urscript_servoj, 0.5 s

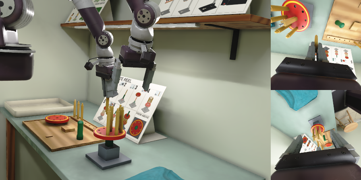R joints 29 9 46 92 29 43 -127, 389 -287 1103, 8 33 -94, -97 25 1, 94. L joints -30 37 32 77 -11 27 40, 475 -25 1021, 15 2 -99, -1 100 1, 12. Torso joints 875. Base. Camera -96 -923 1225, 61 77 -17, 79 -61 7
servoj([0.5049, 0.1548, 0.7956, 1.6015, 0.5059, 0.7502, -2.2198]) # right
rq_move(0) # right
servoj([-0.5160, 0.6526, 0.5562, 1.3429, -0.1949, 0.4705, 0.6899]) # left
rq_move(223) # left
set_torso([0.875])
set_base([0.000, 0.000, 0.0000])

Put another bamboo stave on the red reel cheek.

servoj([0.5034, 0.1545, 0.7956, 1.6018, 0.5067, 0.7499, -2.2188]) # right
servoj([-0.6643, 0.7677, 0.5079, 1.2165, -0.1920, 0.5427, 0.8290]) # left
rq_move(255) # left
set_base([0.000, 0.000, -0.0004])
